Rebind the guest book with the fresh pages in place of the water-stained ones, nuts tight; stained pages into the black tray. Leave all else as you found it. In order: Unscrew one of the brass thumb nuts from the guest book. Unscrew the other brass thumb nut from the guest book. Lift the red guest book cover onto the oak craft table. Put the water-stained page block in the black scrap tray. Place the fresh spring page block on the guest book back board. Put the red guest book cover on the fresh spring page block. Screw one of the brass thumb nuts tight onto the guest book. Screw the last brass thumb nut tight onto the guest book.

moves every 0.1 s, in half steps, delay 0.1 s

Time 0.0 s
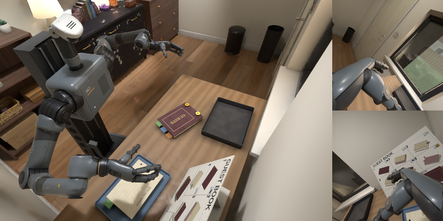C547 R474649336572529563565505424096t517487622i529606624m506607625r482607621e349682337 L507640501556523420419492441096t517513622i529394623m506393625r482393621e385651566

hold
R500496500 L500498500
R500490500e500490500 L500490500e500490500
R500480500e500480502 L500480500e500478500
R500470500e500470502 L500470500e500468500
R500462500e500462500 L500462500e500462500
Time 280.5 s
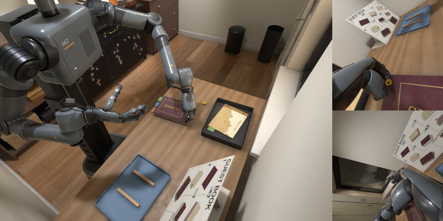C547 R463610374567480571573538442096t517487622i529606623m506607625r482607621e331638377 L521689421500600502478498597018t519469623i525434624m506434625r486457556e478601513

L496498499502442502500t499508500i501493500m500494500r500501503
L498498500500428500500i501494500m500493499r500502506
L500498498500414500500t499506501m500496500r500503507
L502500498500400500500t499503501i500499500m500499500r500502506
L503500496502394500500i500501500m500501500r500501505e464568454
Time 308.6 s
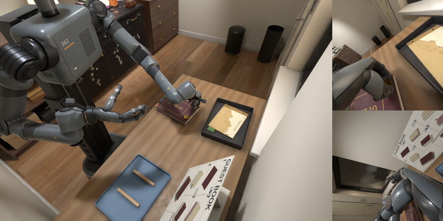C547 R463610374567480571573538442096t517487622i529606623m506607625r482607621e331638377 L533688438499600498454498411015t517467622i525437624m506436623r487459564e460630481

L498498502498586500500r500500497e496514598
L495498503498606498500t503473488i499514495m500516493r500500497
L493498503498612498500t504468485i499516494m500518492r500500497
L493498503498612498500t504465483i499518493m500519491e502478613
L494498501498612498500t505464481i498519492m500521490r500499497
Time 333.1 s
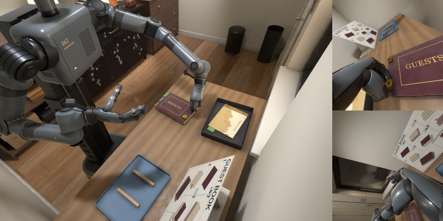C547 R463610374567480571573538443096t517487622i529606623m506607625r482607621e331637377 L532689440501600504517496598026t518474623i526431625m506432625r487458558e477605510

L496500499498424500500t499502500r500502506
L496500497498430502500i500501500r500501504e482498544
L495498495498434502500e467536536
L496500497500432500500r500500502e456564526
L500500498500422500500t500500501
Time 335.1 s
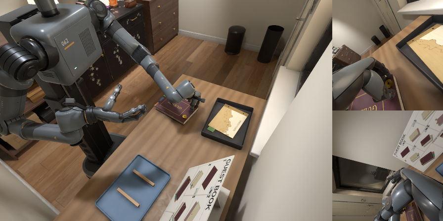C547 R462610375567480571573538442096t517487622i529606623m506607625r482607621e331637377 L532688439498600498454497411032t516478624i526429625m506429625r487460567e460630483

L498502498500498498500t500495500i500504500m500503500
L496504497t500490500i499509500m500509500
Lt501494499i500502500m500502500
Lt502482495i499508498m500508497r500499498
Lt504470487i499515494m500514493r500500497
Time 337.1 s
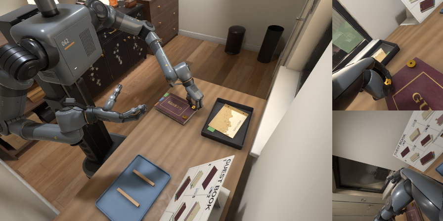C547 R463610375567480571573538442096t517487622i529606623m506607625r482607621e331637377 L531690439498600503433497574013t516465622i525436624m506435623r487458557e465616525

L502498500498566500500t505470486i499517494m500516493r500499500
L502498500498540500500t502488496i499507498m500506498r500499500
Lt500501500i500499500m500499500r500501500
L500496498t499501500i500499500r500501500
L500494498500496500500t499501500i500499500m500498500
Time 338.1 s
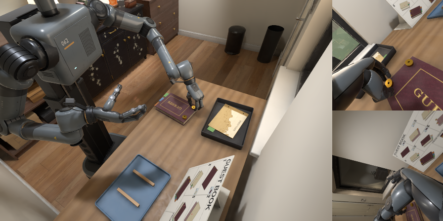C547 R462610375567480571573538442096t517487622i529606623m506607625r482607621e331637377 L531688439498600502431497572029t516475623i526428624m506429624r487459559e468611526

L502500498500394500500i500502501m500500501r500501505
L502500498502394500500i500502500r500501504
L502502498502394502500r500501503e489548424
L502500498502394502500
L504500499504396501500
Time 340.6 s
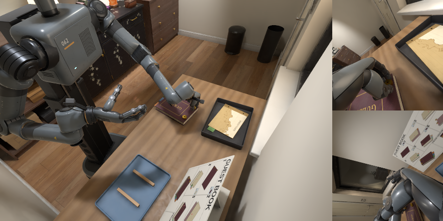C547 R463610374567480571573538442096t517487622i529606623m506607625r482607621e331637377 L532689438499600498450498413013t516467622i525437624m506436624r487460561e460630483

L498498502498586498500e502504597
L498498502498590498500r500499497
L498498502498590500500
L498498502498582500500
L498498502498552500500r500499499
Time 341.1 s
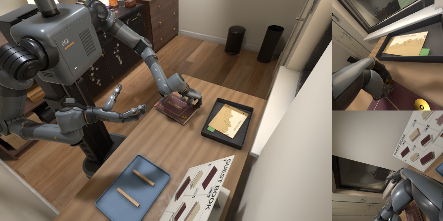C547 R463610374567480571573538442096t517487622i529606623m506607625r482607621e331637377 L531689438498600500403498474013t516466622i525437624m506436624r487459557e460630506

L498498500498520500500
hold
hold
L498498500500536500500e508480531
L498498500500574500500
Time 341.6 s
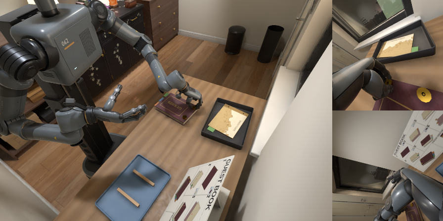C547 R463610374567480571573538442096t517487622i529606623m506607625r482607621e331637377 L531689438498600499400498493013t516466622i525437624m506436624r487458557e460629512

L499498504498588498500
L499498504498584498500
L499496504498552498500
L502496502498520500500
hold
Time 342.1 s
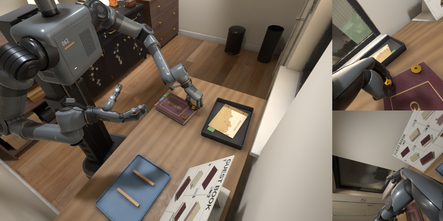C547 R463610375567480571573538442096t517487622i529606623m506607625r482607621e331637377 L531690438498600501415498553013t517466622i525436624m506436624r487458557e463620524

L500496500
hold
L500498500500504500500
L500498500500512500500
L498498500500542500500e525460508
L498498500500572500500
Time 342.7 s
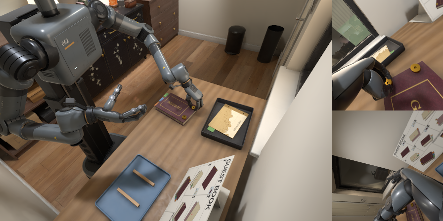C547 R463610374567480571573538442096t517487622i529606623m506607625r482607621e331637377 L531690438498600501417498556013t517466622i525436624m506436624r487458557e464618524

L501500504500578498500
L501500504500570498500
L501498504500556500500
L500498502500532500500
Lt502464481i498522491m500520490r500499500
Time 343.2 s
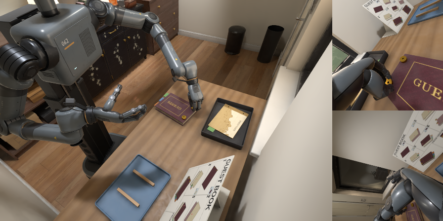C547 R463610374567480571573538442096t517487622i529606623m506607625r482607621e331637377 L531689438499600502465498594013t519466622i525436624m506437624r487458557e474603522

hold
hold
L498498502500492500500t500477490i499514495m500512494
L498498500500486500500t500496499i500502499m500502499
L498498500500490500500t500501500i500499500m500499500r500501500
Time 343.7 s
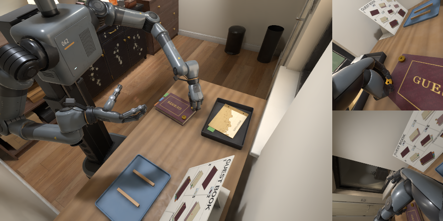C547 R463610374567480571573538442096t517487622i529606623m506607625r482607621e331637377 L531689438499600502467498594013t520466622i525436624m506437624r486457557e474603522

Lt500501500i500498500m500499500
L500494502t500501500i500498500m500499500
L500490502t500502500i500498500m500498500
Lt499509500i501494500m500494499r500501503
L498498500t498509500i501494500m500493499r500501505
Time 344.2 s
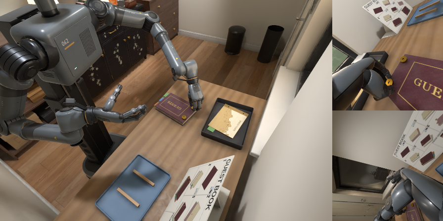C547 R463610374567480571573538442096t517487622i529606623m506607625r482607621e331637377 L531688439499600502462498593019t520469623i525432624m506434625r487458557e473602523

Lt498507501i500496500m500495500r500501505
Li500501500m500499501r500501506
Lr500501505
Lt499500500m500501500
Lr500500502
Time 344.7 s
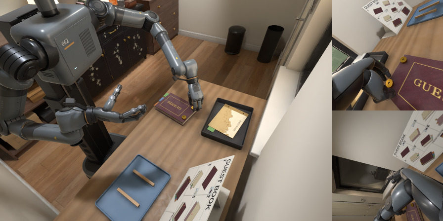C547 R463610374567480571573538442096t517487622i529606623m506607625r482607621e331637377 L531688438499600502462498593033t518478624i526428624m506428625r487460564e473602523

L498500502
Lr500500501
hold
hold
L500500498500470502500e480530511
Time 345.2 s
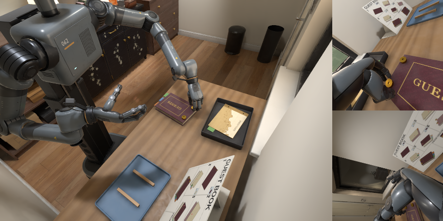C547 R462610374567480571573538442096t517487622i529606623m506607625r482607621e331637377 L531688439499600502462498593032t517478623i526429624m506429624r487460567e473602524

L500500498502442502500
L498500498502426502500
L500498498500416500500
L500500498500408500500
L502500498500406500500
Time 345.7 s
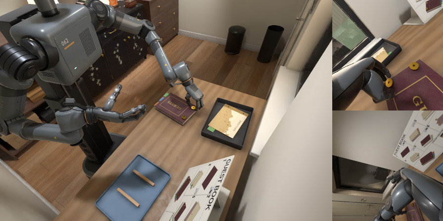C547 R462610375567480571573538442096t517487622i529606623m506607625r482607621e331637377 L531688439497600502417496556032t517478623i526429624m506429624r487460567e466614525

L503502496500420500500t500496500i500504500m500504500
L502504498500454500500t500490500i499509500m500510500
L502504500t500489500i499511500m500512500
Lt500498500i500501500m500501500
L498502500t501488496i500505498m500503497r500500498
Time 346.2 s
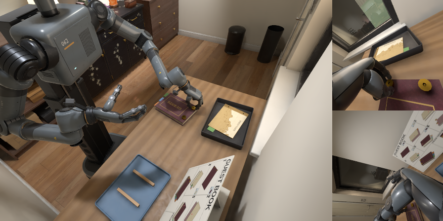C547 R462610374567480571573538442096t517487622i529606623m506607625r482607621e331637377 L531689438497600499401497513017t517471624i525435625m506438625r487460567e461625518

Lt504472488i499513495m500510494r500500497
Lt506461479i498521491m500518490
Lt505465482m500516492r500500497
L502500500500498500500t506465482i498523491m500518491r500500497
Lt506464481i498525490m500520490
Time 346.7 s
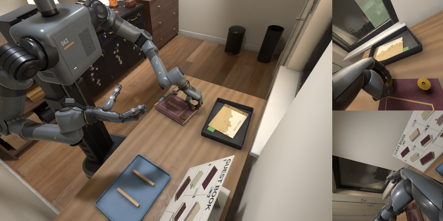C547 R462610375567480571573538442096t517487622i529606623m506607625r482607621e331637377 L531688438497600500401497513005t516460620i525437624m506440622r487460562e461625518

L500506500500514500500i498520492m500516492r500500497
L496508499500550500500i499516494
L494508499502578498500e519456539
L494508501502590498500r500499498
L495510503500578500500
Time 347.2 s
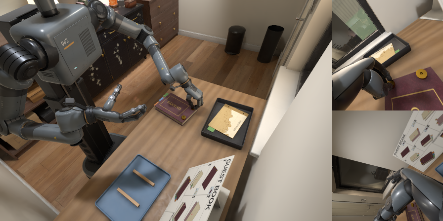C547 R462610375567480571573538442096t517487622i529606623m506607625r482607621e331637377 L531688438498600501413498549003t518461621i525441623m506442622r487460560e463620523

L497510504500544502500
Lr500499498
L496510501
Lt503469483i499516493m500512493r500499499
L496510501502500500500t502471484i499515494m500511494
L496510501502492500500t500485493i500507498m500502498r500500503
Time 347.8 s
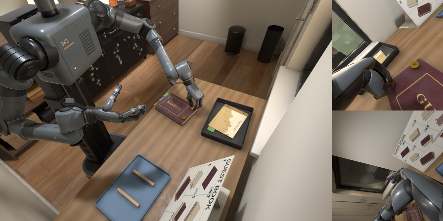C547 R462610374567480571573538442096t517487622i529606623m506607625r482607621e331637377 L532688438498600501429498571003t520461621i525440623m506444622r487458557e467613526

L496510501502488502500t498505501i501495501m500491502r500502508
L496510501502492502500t497516502i501489501m500486502r500502508
L498508500t498519503i501488502m500485503r500501507
L498504500t498521503i501486502m500492501
L500498500i500495500
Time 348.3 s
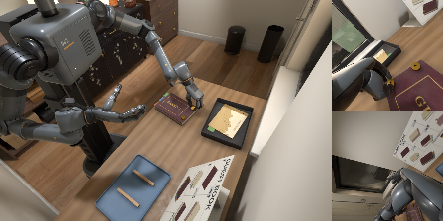C547 R462610374567480571573538442096t517487622i529606623m506607625r482607621e331637377 L531689438498600501425498566028t517475623i526430625m506430624r487460566e466615525

L500494502t500502500i500499500
Lt500497500i500502500
L500498500
Lt500497500
hold
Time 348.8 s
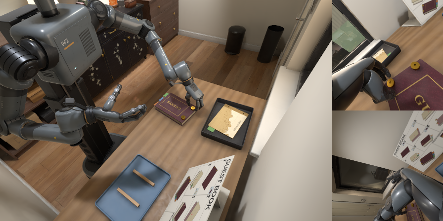C547 R462610374567480571573538442096t517487622i529606623m506607625r482607621e331637377 L531688438498600501425497566034t517479624i526428625m506429624r487460567e466614526

L500500500500498500500
L496502497502472500500
L493504495502438502500
L493502495502420502500e479552467
L499500496502416500500e484544455
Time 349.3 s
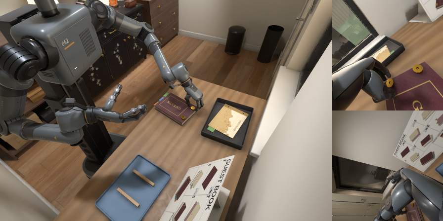C547 R463610375567480571573538442096t517487622i529606623m506607625r482607621e331637377 L530688438497600501413496548033t517478624i526428625m506429624r487460567e463619524

L503500496502414500500
L502502498502416500500t500498500i500502500m500501500
L500504500502444500500t500493500i499508500m500507500
L498506500500476500500t500488500i499512500m500512500
Lt500489500i499511500m500512500
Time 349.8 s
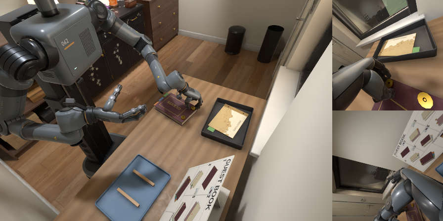C547 R463610374567480571573538442096t517487622i529606623m506607625r482607621e331637377 L530689437497600499402496481029t517476624i526431625m506430624r487460567e460629510

Lt501493498i500504499m500501499r500500499
L498502500t503479491i499511495m500506495r500500497
L498504500502500500500t505464481i499518491m500513491
Lt504467484m500513493r500500497
Lt504475489i499516494m500509496r500500497
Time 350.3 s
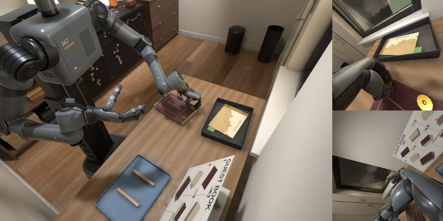C547 R462610374567480571573538442096t517487622i529606623m506607625r482607621e331637377 L530689437497600499402497478014t516467622i525435624m506438623r487460564e460630509

Lt504476490
L502498500500502500500i499516495r500500497
L500498500500530500500r500500497e506486529
L500498500498566498500
L498498502498586498500t504471487i499518494m500510495r500499497
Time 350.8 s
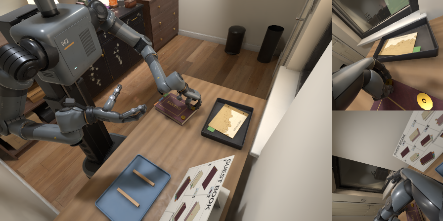C547 R462610374567480571573538442096t517487622i529606623m506607625r482607621e331637377 L530689437497600500401497486014t517467622i525435624m506438623r487460560e460629511

L498498502498588498500t503468484i498521492m500512494e514454557
L498498502498560500500t502465482i498523491m500514493
L500498500500526500500t501466482i498524490r500499499
Lt499467482
Lr500499499
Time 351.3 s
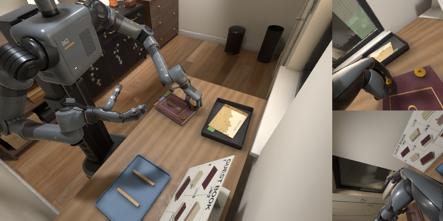C547 R463610375567480571573538442096t517487622i529606623m506607625r482607621e331637377 L530690438497600502409497542012t522465622i525434624m506439622r487458557e463621523

hold
hold
L498496500
hold
Lt498467483
hold
